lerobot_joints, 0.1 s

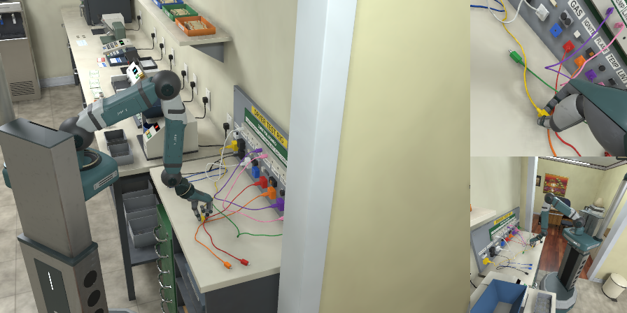R joints 47 58 129 -44 -9, 350 -298 836, -6 -7 -100, 76 -65 0, 3, tips 15 33 125, 16 58 126, 7 44 67. Torso joints 769. Base. Camera -946 -1194 2007, 75 44 -50, 50 -86 0
{"j1.pos": 47.1, "j2.pos": 57.9, "j3.pos": 128.7, "j4.pos": -44.0, "j5.pos": -8.6, "grip.pos": 3, "thumb_x.pos": 15.2, "thumb_y.pos": 33.4, "thumb_z.pos": 125.1, "index_x.pos": 15.7, "index_y.pos": 58.0, "index_z.pos": 126.0, "middle_x.pos": 6.6, "middle_y.pos": 43.9, "middle_z.pos": 67.3, "t1.pos": 768.9, "forward.pos": 0.0, "left.pos": 0.0, "turn_left.pos": 0.0}

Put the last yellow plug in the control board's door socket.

{"j1.pos": 45.3, "j2.pos": 58.7, "j3.pos": 128.4, "j4.pos": -45.7, "j5.pos": -18.3, "grip.pos": 0, "thumb_x.pos": 15.7, "thumb_y.pos": 40.8, "thumb_z.pos": 123.1, "index_x.pos": 16.9, "index_y.pos": 50.6, "index_z.pos": 123.6, "middle_x.pos": 6.5, "middle_y.pos": 43.8, "middle_z.pos": 67.0, "t1.pos": 768.8, "forward.pos": 0.1, "left.pos": 0.0, "turn_left.pos": 0.0}
